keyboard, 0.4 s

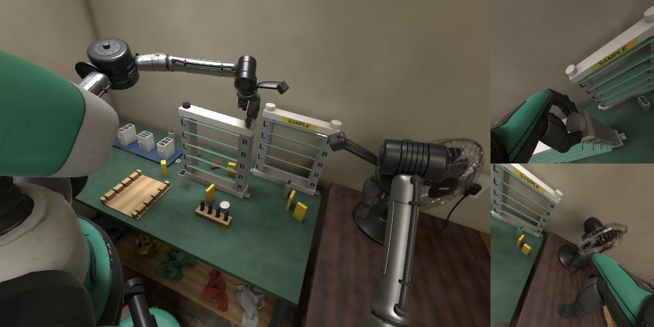R 300 360 336, 3 100 -1, 64 -1 77, 66, tips 15 6 125, 23 87 126, 6 87 126, -10 40 66, -21 39 60. L 56 379 722, -2 100 3, -23 2 -97, 30, tips 15 -24 124, 24 -68 125, 6 -69 125, -10 -43 56, -22 -42 51. Base. Camera 721, 6 62 78, 99 -10 0

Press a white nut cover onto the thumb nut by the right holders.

R> x1 L> r13 x13 thumb -4 31 13 index 3 -16 5 middle 0 -15 6
